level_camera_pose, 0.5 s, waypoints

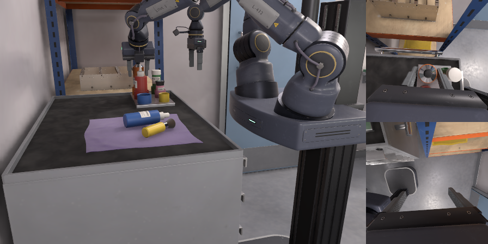R 55 163 1400, 0 100 0, -26 0 97, 110. L -168 160 1162, -11 86 49, 97 -1 23, 50. Base. Camera 1216, 0 29 96, 100 0 0
R514541600500600500474500597110 L458540541489586549597499523050 B500500500

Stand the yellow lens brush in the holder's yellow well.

L462524526493595531600507502050
